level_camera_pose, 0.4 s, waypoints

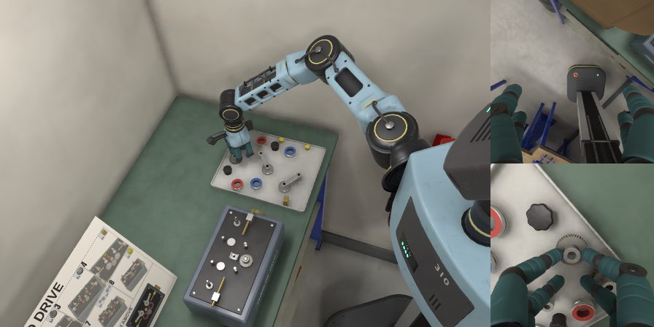R -127 1100 809, 0 100 0, -44 0 90, 19, tips 19 -17 131, 19 18 131, -19 17 131, -19 -18 131. L 28 760 55, 0 100 0, -26 0 97, 112, tips 19 66 131, 19 -66 131, -19 -66 131, -19 66 131. Base. Camera 1978, -8 82 57, 100 10 0
R468775452500600500456500590019t500500500i500500500m500500500r500500500 L507690264500600500474500597112t500500500i500500500m500500500r500500500 B500500500

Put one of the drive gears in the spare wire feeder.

R468775452500600500456500590011t500504500i500495500m500495500r500504500
